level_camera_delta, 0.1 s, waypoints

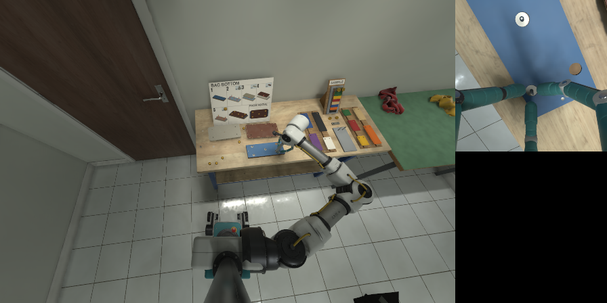R 336 895 441, 0 100 2, 77 -2 63, 16, tips 0 -14 199, 13 7 200, -12 7 200. Base. Camera 1780, 0 90 44, 100 1 0

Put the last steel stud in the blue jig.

R391469503534491502500t500501500i500500500m501499500 B499500500
